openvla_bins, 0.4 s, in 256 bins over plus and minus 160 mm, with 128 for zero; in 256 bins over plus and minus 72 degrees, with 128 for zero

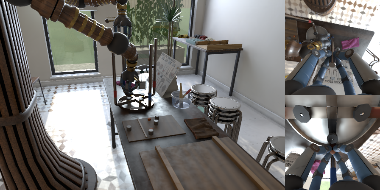R -111 -36 1610, -15 81 57, -97 -24 8, 15, tips 0 -17 178, 17 0 178, 0 18 178, -17 0 178. L -140 -378 1506, -1 92 40, -94 -15 30, 14, tips 0 16 179, 17 0 179, 1 -17 180, -17 0 179. Base. Camera 685, 1 -92 -40

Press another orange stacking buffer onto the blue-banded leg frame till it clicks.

127 130 130 128 128 128 0 128 128 128 128 128 128 128 128 128 128 128 128 128 128 128 128 128 128 0 128 128 128 128 128 128 128 128 128 128 127 128 128 128 128
